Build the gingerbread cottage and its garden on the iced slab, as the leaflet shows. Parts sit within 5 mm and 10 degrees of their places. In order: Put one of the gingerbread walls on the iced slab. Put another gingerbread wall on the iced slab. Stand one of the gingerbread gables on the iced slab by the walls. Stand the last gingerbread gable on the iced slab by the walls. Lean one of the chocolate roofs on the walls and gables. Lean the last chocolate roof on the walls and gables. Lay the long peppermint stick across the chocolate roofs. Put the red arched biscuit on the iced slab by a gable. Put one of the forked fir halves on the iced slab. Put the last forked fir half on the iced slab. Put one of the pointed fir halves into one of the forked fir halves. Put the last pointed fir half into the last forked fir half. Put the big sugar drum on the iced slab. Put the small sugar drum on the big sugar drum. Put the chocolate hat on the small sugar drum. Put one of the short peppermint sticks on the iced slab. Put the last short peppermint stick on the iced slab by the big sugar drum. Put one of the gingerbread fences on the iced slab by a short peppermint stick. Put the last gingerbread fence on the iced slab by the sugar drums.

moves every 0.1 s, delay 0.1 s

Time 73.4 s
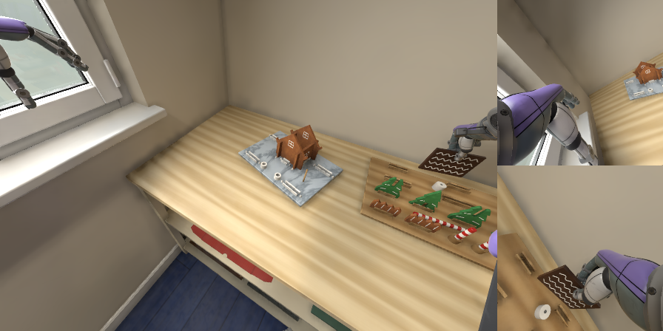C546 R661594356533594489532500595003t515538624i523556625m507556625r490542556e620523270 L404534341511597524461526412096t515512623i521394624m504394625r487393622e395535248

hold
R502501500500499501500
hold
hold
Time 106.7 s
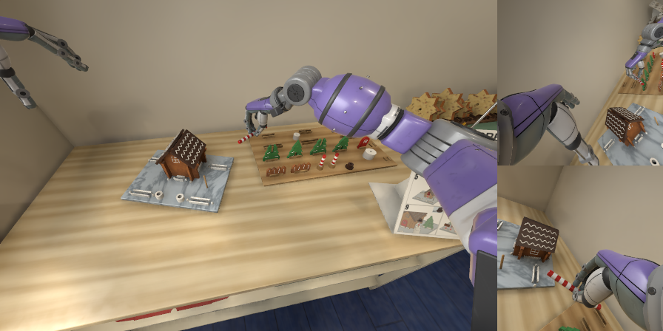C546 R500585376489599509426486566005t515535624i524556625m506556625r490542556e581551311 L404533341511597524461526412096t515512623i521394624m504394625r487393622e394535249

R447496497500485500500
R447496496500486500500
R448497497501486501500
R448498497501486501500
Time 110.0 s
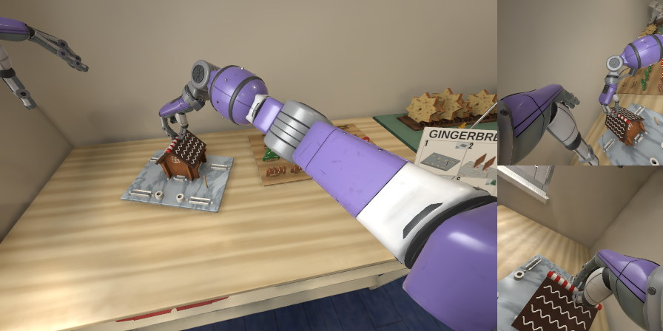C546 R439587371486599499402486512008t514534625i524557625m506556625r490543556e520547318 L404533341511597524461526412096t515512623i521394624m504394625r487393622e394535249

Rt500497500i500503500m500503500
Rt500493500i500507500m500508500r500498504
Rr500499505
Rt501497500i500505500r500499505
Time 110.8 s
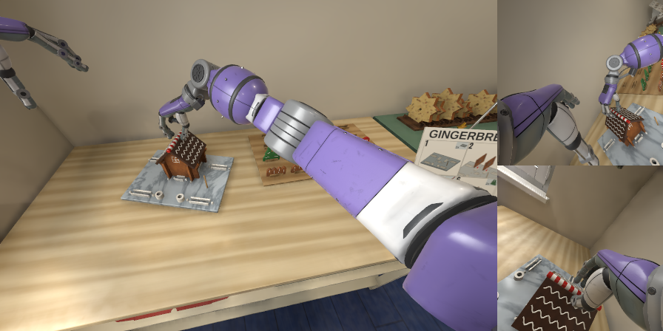C546 R439585371486599499402486512023t515527625i524565625m506566625r490541564e520547318 L404533341511597524461526412096t515512623i521394624m504394625r487393622e394535249

R500479500
R500484500
hold
hold
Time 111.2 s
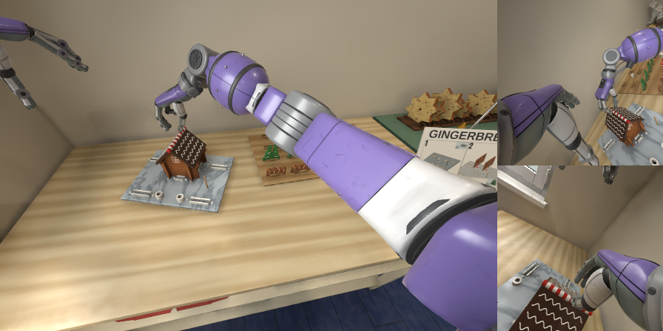C546 R439578371486599499402486512023t515527625i524565625m506566625r490541566e520543319 L404533341511597524461526412096t515512623i521394624m504394625r487393622e394535249

R500500500
hold
B500499501
B498497502
B496494504
B495491506
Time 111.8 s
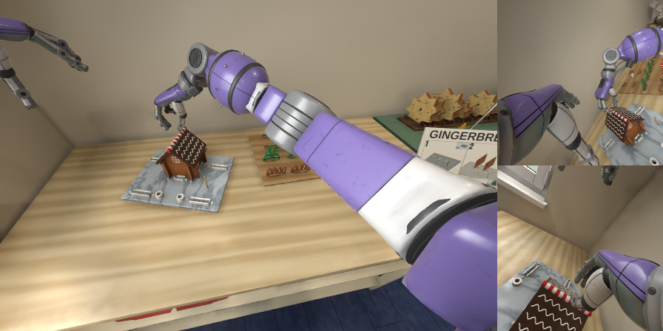C546 R439578371486599499402486512023t515527625i524565625m506566625r490541566e521543319 L404533341511597524461526412096t515512623i521394624m504394625r487393622e394535249

B493487509
B491485510
B489481513
B488479514
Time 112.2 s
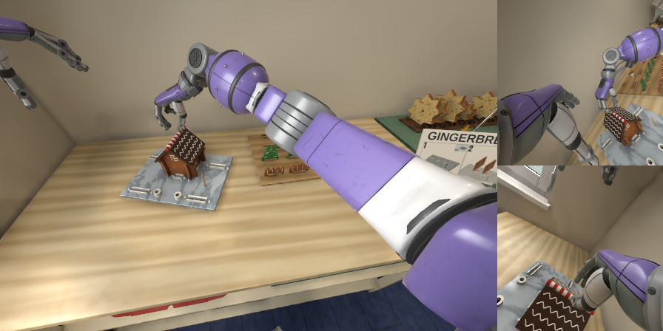C546 R439578371486599499402486512023t515527625i524565625m506566625r490541566e521543319 L404533341511597524461526412096t515512623i521394624m504394625r487393622e394535249

B487476517
B485473518
B484471520
B482469521
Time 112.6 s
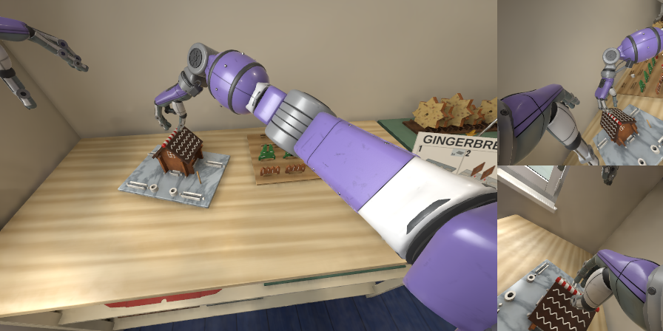C546 R439578371486599499402486512023t515527625i524565625m506566625r490541566e521543319 L404533341511597524461526412096t515512623i521394624m504394625r487393622e394535249

B482467523
B481465524
B480464525
B479461526
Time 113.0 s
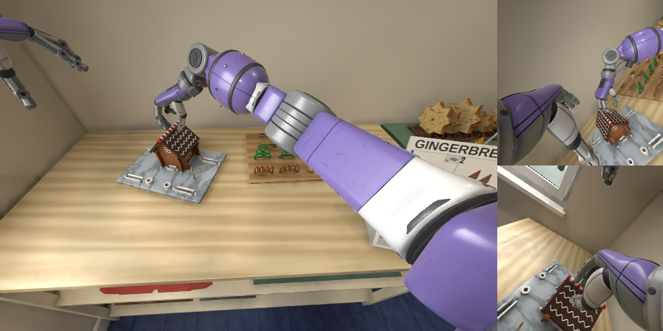C545 R439578371486599499402486512023t515527625i524565625m506566625r490541566e520543319 L404533341511597524461526412096t515512623i521394624m504394625r487393622e394535249

B478460526
B478460527
B477459528
B477459529
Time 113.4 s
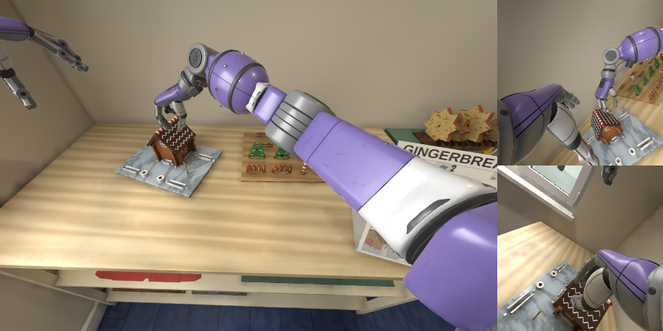C546 R439578371486599499402486512023t515527625i524565625m506566625r490541566e520543319 L404533341511597524461526412096t515512623i521394624m504394625r487393622e394535249

B478459528
B478459528
B478460527
B478460527
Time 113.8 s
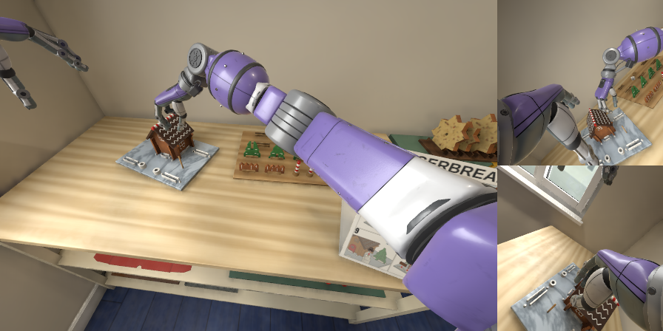C545 R439578371486599499402486512023t515527625i524565625m506566625r490541566e520543319 L404533341511597524461526412096t515512623i521394624m504394625r487393622e394535249

B479461526
B479461526
B479463525
B481466524
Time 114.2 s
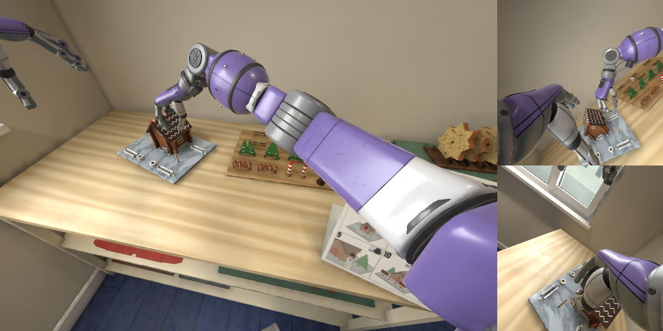C546 R439578371486599499402486512023t515527625i524565625m506566625r490541566e520543319 L404533341511597524461526412096t515512623i521394624m504394625r487393622e394535249

B482468523
B483469521
B484472519
B485474517
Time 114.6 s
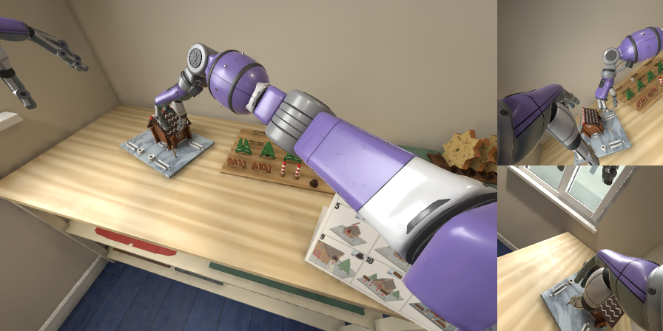C546 R439578371486599499402486512023t515527625i524565625m506566625r490541566e520543319 L404533341511597524461526412096t515512623i521394624m504394625r487393622e394535249

B487477516
B489479514
B490483512
B491485510
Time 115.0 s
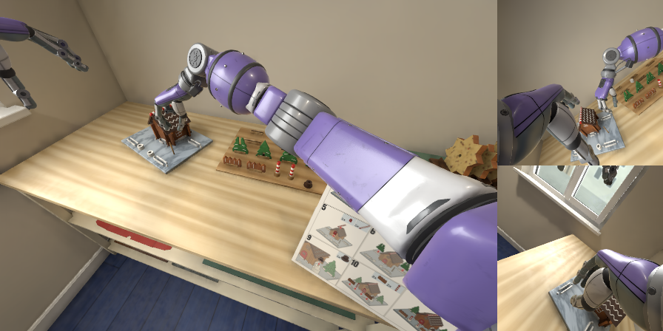C545 R439578371486599499402486512023t515527625i524565625m506566625r490541566e520543319 L404533341511597524461526412096t515512623i521394624m504394625r487393622e393535249

B493488508
B495491506
B497495504
hold
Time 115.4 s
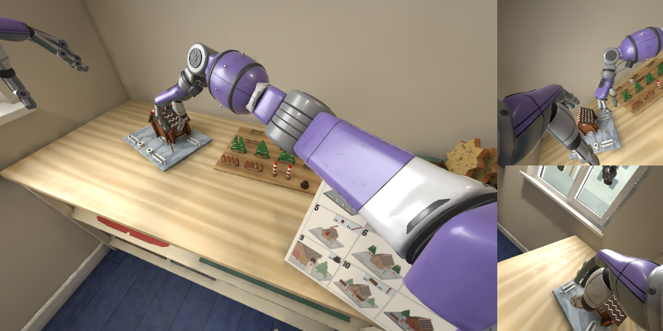C545 R439578371486599499402486512023t515527625i524565625m506566625r490541566e520543319 L404533341511597524461526412096t515512623i521394624m504394625r487393622e393535249

hold
hold
hold
hold
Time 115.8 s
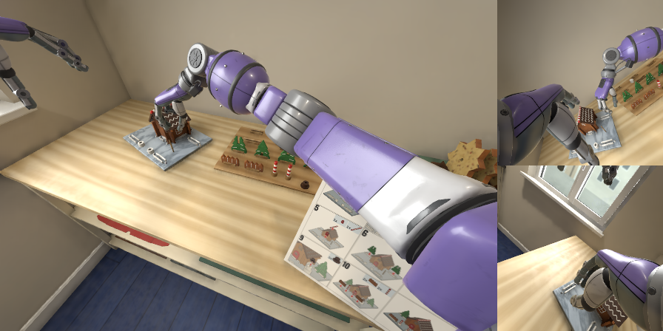C546 R439578371486599499402486512023t515527625i524565625m506566625r490541566e520543319 L404533341511597524461526412096t515512623i521394624m504394625r487393622e394535249

Rt500499500i500503501
Rt500491502i499512503m500492494
Rt500477502i497526502m499479476
Rt500467500i494533499m500478459
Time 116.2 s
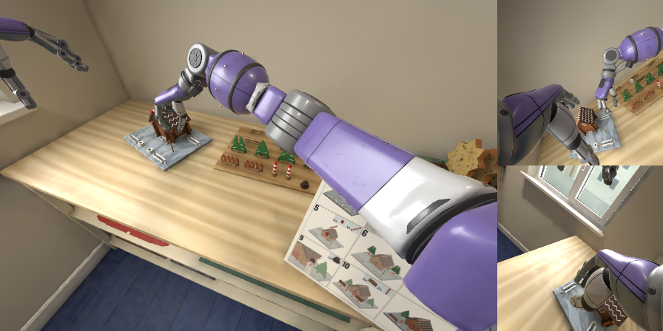C546 R439578371486599499402486512024t515527625i524567626m506565625r490541566e520543319 L404533341511597524461526412096t515512623i521394624m504394625r487393622e394535249

Rt500469497i495528496m500488463
Ri494515496m501499476
Rm501500489
Rm501500494
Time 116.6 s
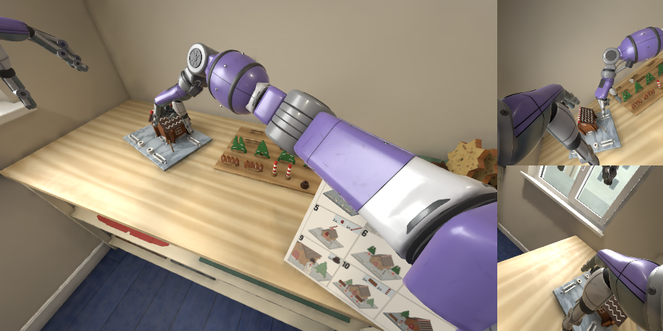C546 R439578371486599499402486512068t515491624i518604624m506543581r490541566e520543319 L404533341511597524461526412096t515512623i521394624m504394625r487393622e394535249

Rm500500497
hold
Re503494502
Re505490503
